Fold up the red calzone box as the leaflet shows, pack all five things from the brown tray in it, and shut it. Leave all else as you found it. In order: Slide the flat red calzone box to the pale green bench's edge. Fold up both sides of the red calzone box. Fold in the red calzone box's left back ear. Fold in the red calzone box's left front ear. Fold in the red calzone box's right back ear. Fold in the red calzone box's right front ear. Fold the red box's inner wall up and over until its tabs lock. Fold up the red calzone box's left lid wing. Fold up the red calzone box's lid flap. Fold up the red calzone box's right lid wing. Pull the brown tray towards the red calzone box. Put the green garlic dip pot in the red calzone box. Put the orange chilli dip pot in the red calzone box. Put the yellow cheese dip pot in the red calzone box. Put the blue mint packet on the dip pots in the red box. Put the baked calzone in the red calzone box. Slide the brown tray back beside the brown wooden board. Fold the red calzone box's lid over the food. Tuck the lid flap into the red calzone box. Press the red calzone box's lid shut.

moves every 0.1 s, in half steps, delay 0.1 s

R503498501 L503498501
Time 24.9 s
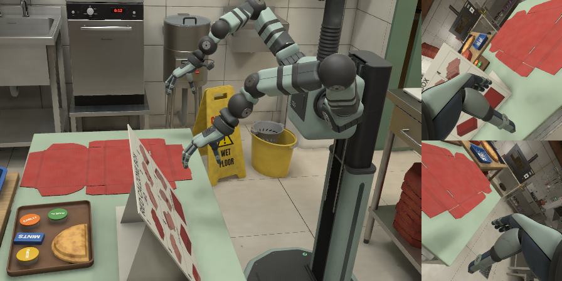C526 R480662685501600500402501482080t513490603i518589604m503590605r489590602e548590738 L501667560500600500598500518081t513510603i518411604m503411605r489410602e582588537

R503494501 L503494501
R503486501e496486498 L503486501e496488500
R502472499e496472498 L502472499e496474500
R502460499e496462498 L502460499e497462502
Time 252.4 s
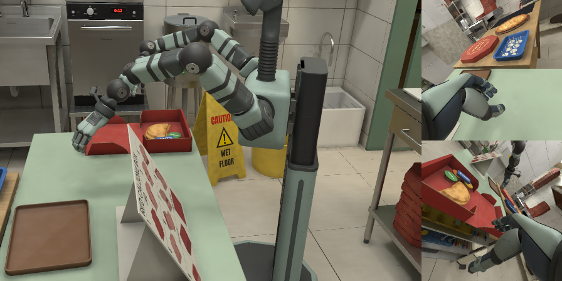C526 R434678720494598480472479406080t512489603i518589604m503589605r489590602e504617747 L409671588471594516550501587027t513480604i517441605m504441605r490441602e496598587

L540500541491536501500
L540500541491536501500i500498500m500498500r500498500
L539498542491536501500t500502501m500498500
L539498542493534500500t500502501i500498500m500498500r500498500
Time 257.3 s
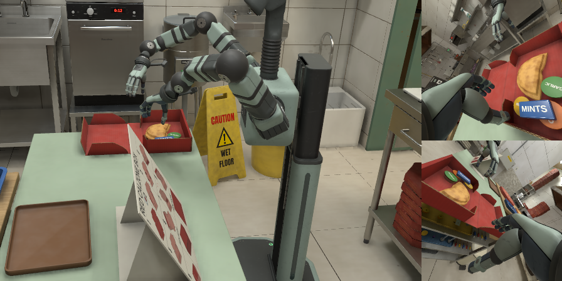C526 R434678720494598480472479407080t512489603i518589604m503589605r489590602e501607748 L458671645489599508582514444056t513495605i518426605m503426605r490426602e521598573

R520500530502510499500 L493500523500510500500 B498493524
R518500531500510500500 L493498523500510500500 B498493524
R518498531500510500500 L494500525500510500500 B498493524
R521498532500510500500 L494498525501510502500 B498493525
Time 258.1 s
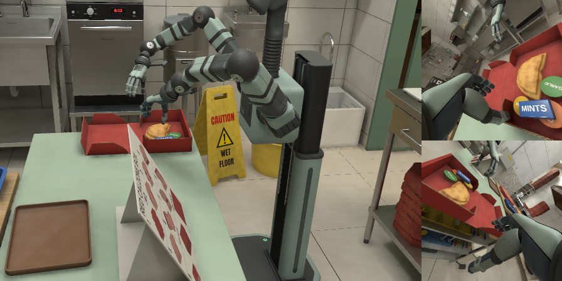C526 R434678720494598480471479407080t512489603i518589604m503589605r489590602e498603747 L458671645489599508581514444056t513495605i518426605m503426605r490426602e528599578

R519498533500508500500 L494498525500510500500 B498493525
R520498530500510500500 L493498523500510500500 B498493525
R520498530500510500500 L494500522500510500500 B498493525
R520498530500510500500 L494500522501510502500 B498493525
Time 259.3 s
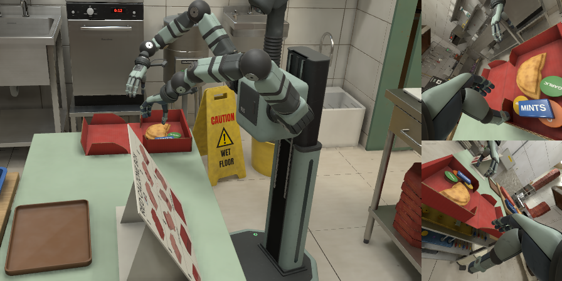C526 R434678719495598480472479406080t512489603i518589604m503589605r489590602e494597746 L459671644489599507582513444056t513495605i518426605m503426605r490426602e537601587

R516498523500508500500 L497500518501508502500 B499495518
R515498521500508500500 L496498516500508500500 B499495517
R514498520501506502500 L496498514500506500500 B499495517
R514498520501506502500 L496498514500506500500e485508502 B498496516
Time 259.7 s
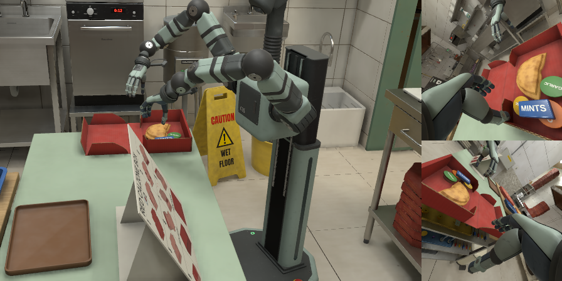C526 R434678719494598480472479407080t512489603i518589604m503589605r489590602e492596746 L458671644489599508582514444056t513495605i518426605m503426605r490426602e539601589

R513498518500506500500 L496498514500506500500e485510502 B499496515
R514498515500506500500 L498498513500506500500 B499496514
R511500515500504500500 L497498511 B499497513
R509498516500504500500 L499498510501504502500 B499497511
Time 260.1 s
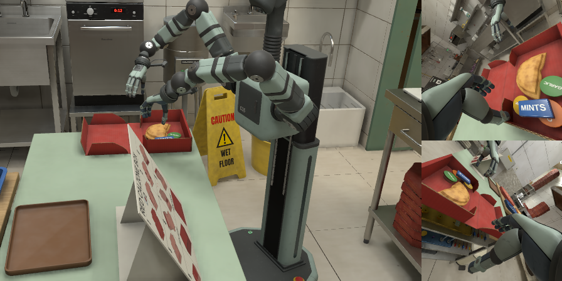C526 R434678719494598480472479406080t512489603i518589604m503589605r489590602e491595745 L458671644489599507582513444056t513495605i518426605m503426605r490426602e541603590

R510498513500504500500 L501498509501504502500 B499497510
R509498511 L500500507500504500500 B499497508
R508498509500502500500 L500500507 B499498507
R507498508500502500500 L500500504500502500500 B500499506
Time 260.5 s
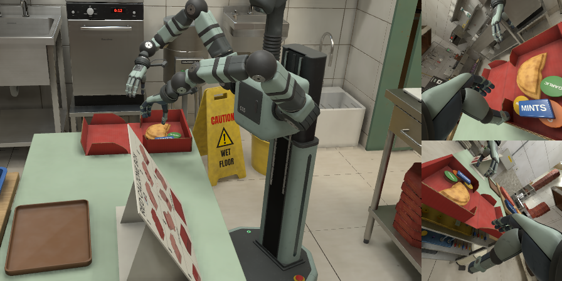C526 R434678719494598480472479406080t512489603i518589604m503589605r489590602e491594745 L458671644488599508582514444056t513495605i518426605m503426605r490426602e542603592

R505498504502502499500 L502498503 B500499505
R505498501502502499500 L503498501500502500500 B500499503
B499499502
R504498502 L501498502
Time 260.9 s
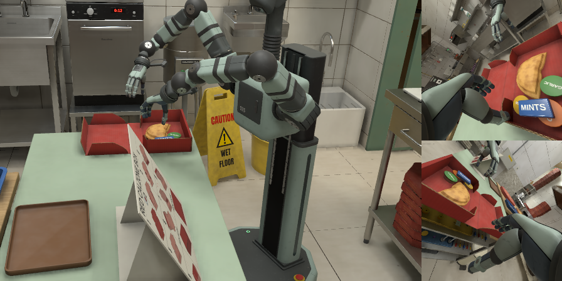C526 R434678719495598480472480406080t512489603i518589604m503589605r489590602e490594745 L459671644489599508582514444056t513495605i518426605m503426605r490426602e543603592

hold
hold
hold
Rt501501501i500501500
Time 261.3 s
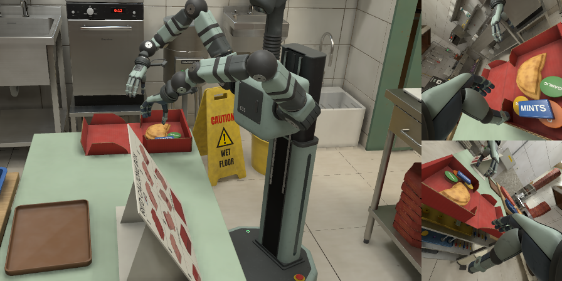C526 R434678719495598480472479406080t512489603i518589604m503589605r489590602e490594745 L459671644489599507582514444056t513495605i518426605m503426605r490426602e543603593

Rt519513503i500506498m500504500r500501500
Rt543538496i502519490m500514497r499508497
Rt550562480i504526483m500530488r498519490
Rt529576463i504524481m501529486r497523487
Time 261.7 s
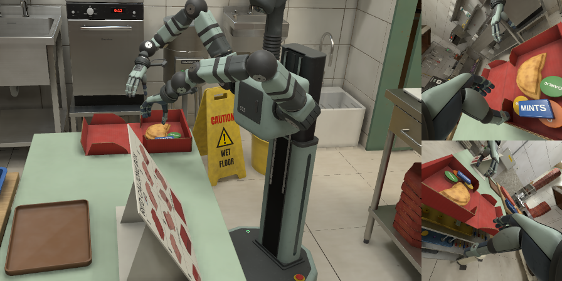C526 R434678719495598480472479406072t552519601i520605596m503603603r489598599e490594745 L459671644489599507582514444056t513495605i518426605m503426605r490426602e543603593

Rt497567462i503514487m501521487r497519487
Rt482543474m501510492
Rt486518489i501504496m500506495r499507493
Rt491506497m500504496r499506494
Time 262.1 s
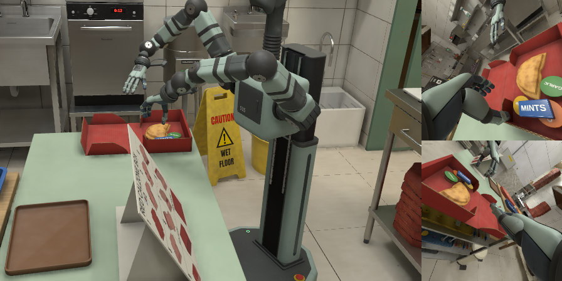C526 R434678719495598480472479406025t553583565i522616586m504624590r486616587e490594745 L459671644489599507582514444056t513495605i518426605m503426605r490426602e543603593

R494502501500496500500t495503499i500503496m500503497 L505500509501504502500
R469514507498484501500i500502497m500502498e451538508 L514508536505518504500
R445528509497472499500e421570516 L522516561507530505500
R433536509497466499500i500503497 L523520570509536504500
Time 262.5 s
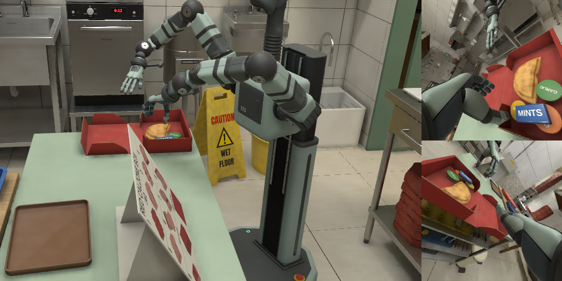C526 R430680720496598479480479404024t547587563i522618584m504629586r485622582e486597746 L460672649487599511576517438056t513495605i518426605m503426605r490426602e542604592

R436534510496468500500 L524520569510536506500
R445528509497472502500 L525514562509532507500
R451524508497474502500 L524510553507528505500
R457524506497478502500i500502498 L522512550507526505500
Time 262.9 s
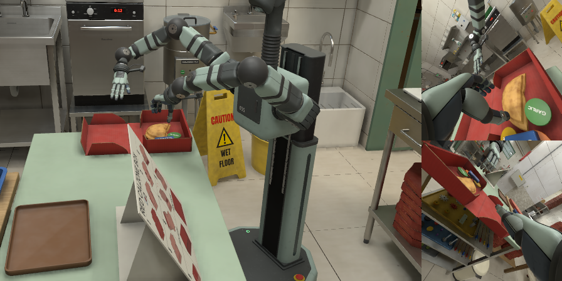C526 R416687721502597476502476403025t547587563i522620582m504629586r485622582e472617754 L464676664487597519559523422056t513495605i518426605m503426605r490426602e537608593

R464530505494484501500 L518514547507524505500
R470532501494486501500i500502498 L517512548506524503500
R478542499491488501500 L520512553507526505500
R483554491486490499500 L522516561509530507500
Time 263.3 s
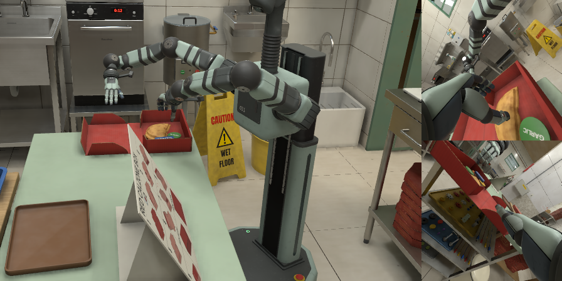C526 R408694722505596473515472405026t547587563i522622580m504629586r485622582e466639759 L468678674488596526542529414056t513495605i518426605m503426605r490426602e532612595

R494566485481494499500 L521536555507528505500
R502574480480498498500 L514568536505520501500
R507574473485500497500 L510578517503510501500
R508564463490500499500 L505558504
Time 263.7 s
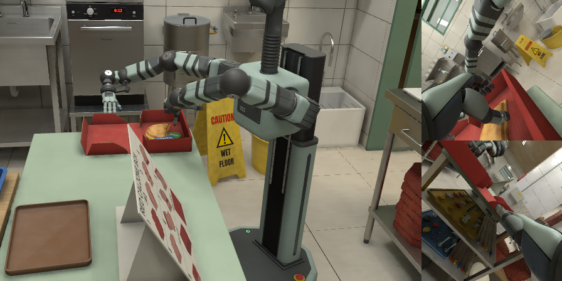C526 R407710720509591461517460410025t547587563i522622581m504629586r485622582e465654759 L471689685491594533526534410056t513495605i518426605m503426605r490426602e525620599

R512546449494500501500 L503534498
R516526437 L503522498e492524498
R516510437 L504522500500500500500
R511502452 L503528501
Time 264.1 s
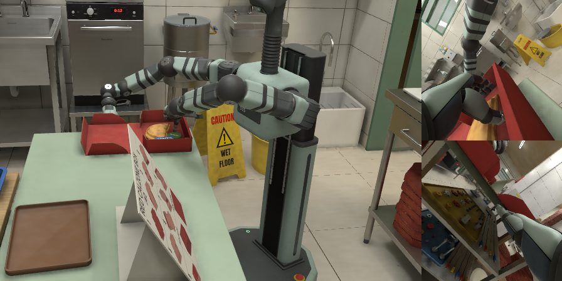C526 R409718708509590457518456412025t547587563i522621581m504629586r485622582e463659756 L471695685490594533526534410055t512494604i518426605m503426605r490426602e522625600

R506492471 L501530502t500502500
R505476488
R503462498 Lt499503501
R504454502 Lt499504501
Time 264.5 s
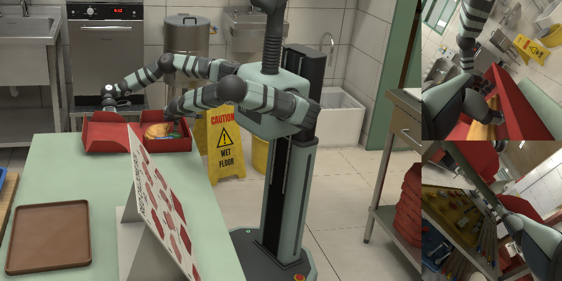C526 R411714703508590457517457412025t547587563i522621581m504628586r485622582e463654755 L471695685490594532526533409054t513493604i518426605m503426605r490426602e522625600

R507448500
R513444502i500499500
R520440502500500500500 L504530500
R526440505503500501500 Lt498504501
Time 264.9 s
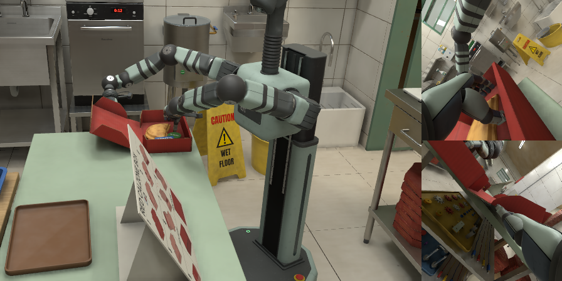C526 R413704703508590458517457411023t547587563i522617585m504629586r485622582e465644758 L471695685490594532526533409055t514494604i518426605m503426605r490426602e522625600

R535438508505500501500i501503496
R543436510510498501500 Lt497505501
R551440512514498504500i503506492
R556446513514498504500i504506492 Lt497506500
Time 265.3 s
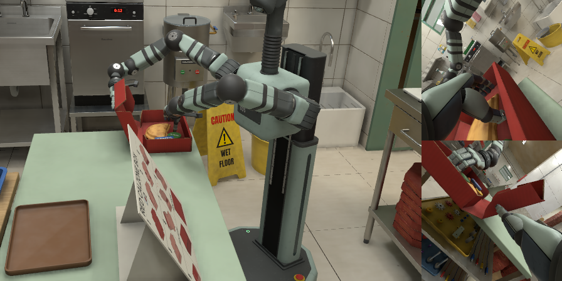C526 R419693705507593463517463409022t547587563i519615587m504629586r485622582e470631760 L471695685491594531526533409055t514494605i518426605m503426605r490426602e522625600

R557458515514498504500i505506492
R556470516513498502500i505505492 Lt497506499
R548480514510500501500i506504492e531440482 Lt497507499
R533490509507498500500i507504493e515464482
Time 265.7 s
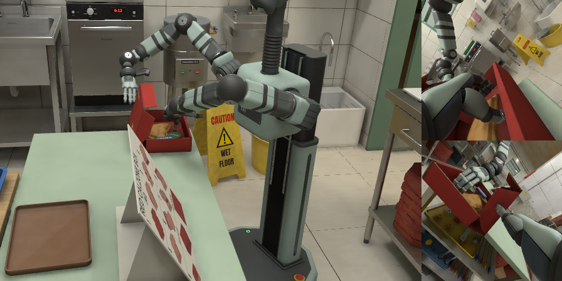C526 R431685709505596473517472405024t547587563i516619583m504629586r485622582e479613759 L471695685491594532526533409054t515493605i518426605m503426605r490426602e522625600

R497506495498496501500i509503493e484510493
R450526483487494498500i510503494 Lt494507500
R422544478482496497500i508501496 Lt495508500
R422558481482498497500i506500499 Lt495509500
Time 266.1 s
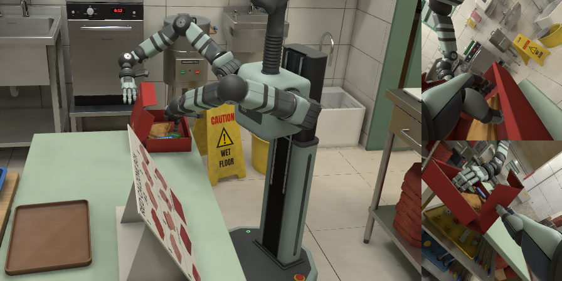C526 R427688707506595469518468407026t547587563i524624574m504629586r485622582e477615758 L471695685490594532526533409054t513493605i518426605m503426605r490426602e521625600

R438562485483500498500 Lt495509499
R453560491486502499500i502499503 Lt494509499
R466548494490502499500i502498503
R483526498i501498503 Lt493510499
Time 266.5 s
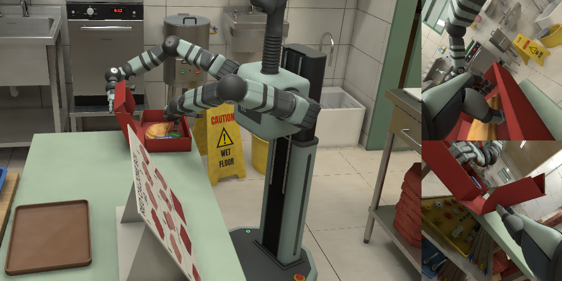C526 R415700704509591459518458411026t547587563i528623575m504629586r485622582e467638759 L471695685491594532526533409055t514494605i518426605m503426605r490426602e522625600

Ri499498503
Ri499499503
Ri498499503 Lt493510499
R500502500 Lt493510499
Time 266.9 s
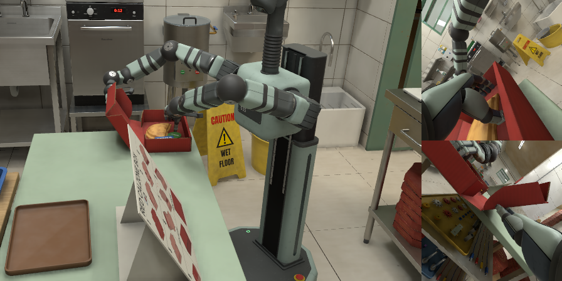C526 R414701703508590458517457412025t547587563i527622578m504629586r485622582e465643758 L471695685491594532526533409055t513494605i518426605m503426605r490426602e522625600

Ri498499502
Ri498499502 Lt493511498
Ri497499502
R500500500i497499502 Lt492511498
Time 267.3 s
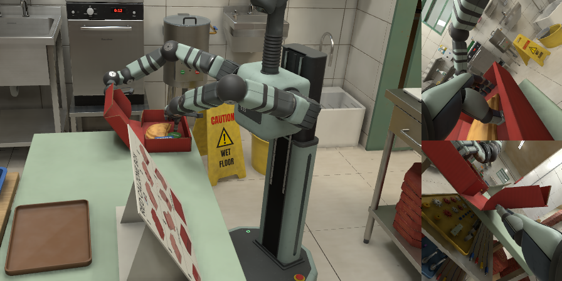C526 R414702703508590458517457412025t547587563i524620581m504629586r485622582e465643758 L471695685491594532526533409055t513494604i518426605m503426605r490426602e522625600

hold
Lt492510499
Lt493509499
R498500524i500500499 L500522496
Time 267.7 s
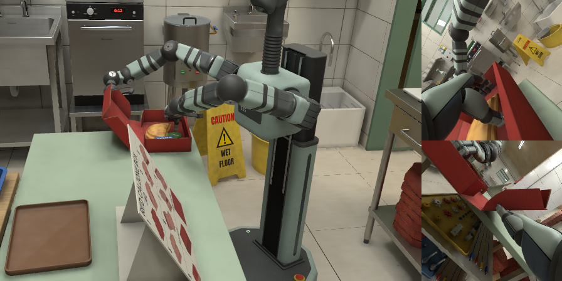C526 R414702704508590458517457412024t547587563i522620583m504629586r485622582e465643758 L471695685491594532526533409056t513495604i518426605m503426605r490426602e521625600

R495500563500502500500i501501499 L500512496t493508499
R505500571500506500500 L500498496t493508499
R527500549503508501500 L500482496t493507499
R541498527505510501500i500500499 L502470496t496504499
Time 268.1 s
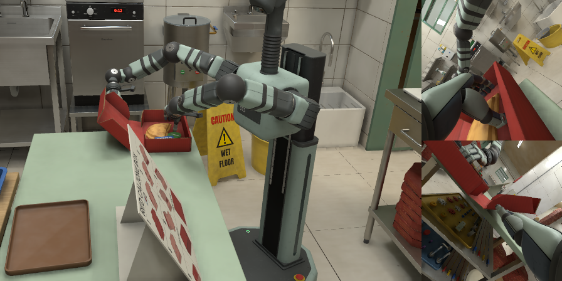C526 R413702715507590457515457411025t547587563i522621581m504629586r485622582e468645762 L471694685491594532526533409060t509499603i518426605m503426605r490426602e522625600

R547494521507510500500i500501498 L505462497t503497501
R555498523506512499500i500501499 L506456499t506495502
R564502525506516499500i500500501 L503454501
R566502526509518499500i500499501 L503454501t503497501
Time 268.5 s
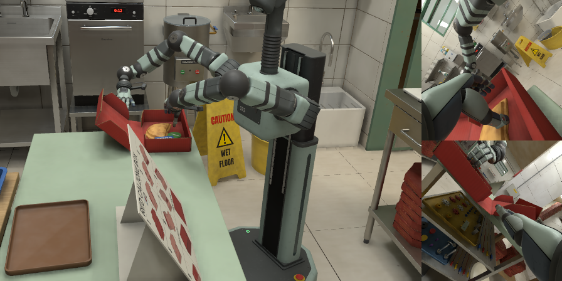C526 R423702720504592461507461408025t547587563i523622580m504629586r485622582e472633765 L471686685491594533526534410059t510498604i518426605m503426605r490426602e524621599

R577502529511520498500i500499500 L503468501
R588502532512522500500i500500499e513428460 L503486498
R595502535512524500500i500500499e505434446
R592502534511524498500e505450453
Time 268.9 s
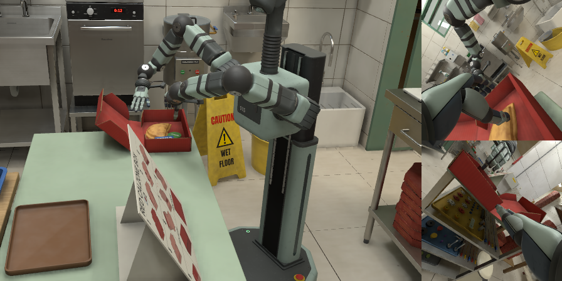C526 R440702726497595468492468406025t547587563i522621581m504629586r485622582e477616759 L471681685491594533526534410057t512496605i518426605m503426605r490426602e526617599

R582512513509520499500i500500501e503468466
R565522485506514499500i500500501e495484473
R542520469503508498500e492494479
R522510466502502499500 L503500498
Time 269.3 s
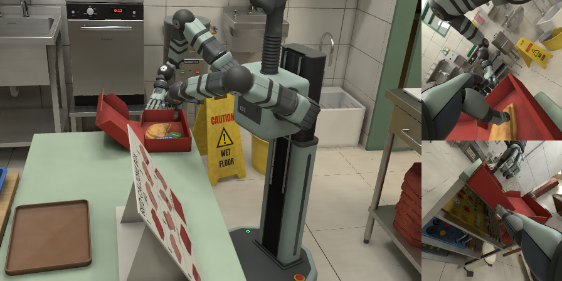C526 R455705727494596474478473406025t547587563i522621581m504629586r485622582e478608751 L471680685491594533526534410057t512496605i518426605m503426605r490426602e526617599

R510502466 L525498483492496498500
R509500467 L554492461484494496500
R511498456 L573488450478492494500
R513498444 L576490448477492493500e556448481
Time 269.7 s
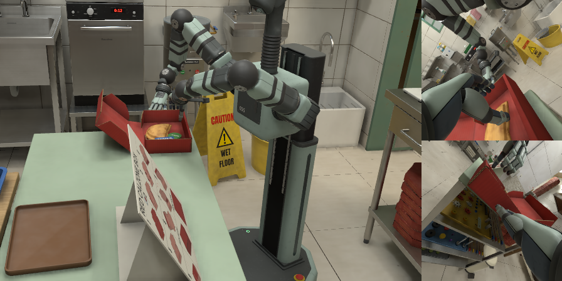C526 R457706720494596474478474406025t547587563i522620582m503629586r485622582e477607747 L478680680492596526529527408057t512495605i518426605m503426605r490426602e530613597

R514498436 L572492449477492493500e555454484
R514498436 L570492450477492493500
R512498449 L573490450476492491500
R508498465m500501499 L573490450478492490500
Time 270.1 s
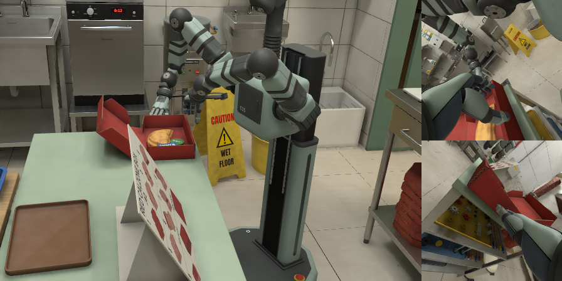C526 R459706706494597474478474406025t547587563i522620582m503629586r485622582e475604740 L496678667497600507537507407057t512495605i518426605m503426605r490426602e547599593

R488490503500496500500 L550494466485494495500
R459480538500492500500m501501499
R427482534500486500500 L502500499
R404490503500478500500m500499500 L501500502
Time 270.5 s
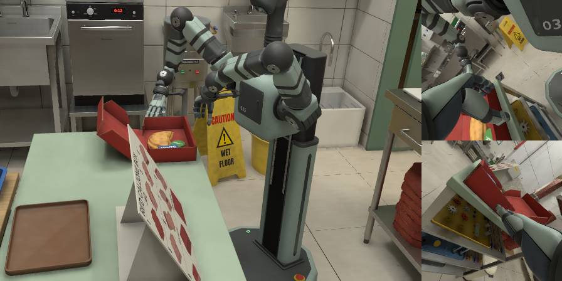C526 R454704709495597474482474405025t547587563i522620582m504629585r485622582e476604740 L502677663499600500539501408057t512495605i518426605m503426605r490426602e553596593

R394494481500476500500
R392492473501476502500e466552517
R394492474501474502500 L503498498500500500500
R394492477499474503500
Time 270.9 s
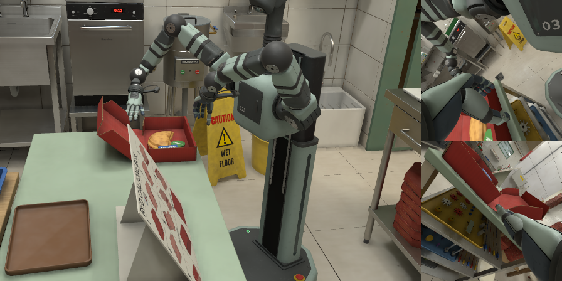C526 R431703705501597474500474403024t547587563i522620582m504628585r485622582e470612742 L502677663500600500539500408057t512495605i518426605m503426605r490426602e553596593

R408494477499480503500m500500501
R422494474501484502500 L503500501
R437492467501484502500
R466494446
